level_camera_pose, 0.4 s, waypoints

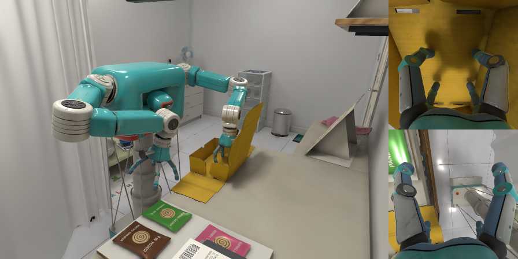R -134 467 777, -23 97 -5, -18 0 98, 126, tips 0 -84 116, 84 0 116, 0 84 117, -83 0 117. L 158 504 989, -1 100 0, 96 1 27, 89, tips 0 51 123, 52 0 123, 0 -51 123, -51 0 123. Base. Camera 1327, 1 34 94, 100 -2 0
R466617444477597495482500598126t500500500i500500500m500500500r500500500 L539626497499600500596501527089t500500500i500500500m500500500r500500500 B500500500

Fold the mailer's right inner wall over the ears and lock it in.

R459620447476597495482500598126t500483487i518500486m500518486r482500486 L536630498499600500597501525088
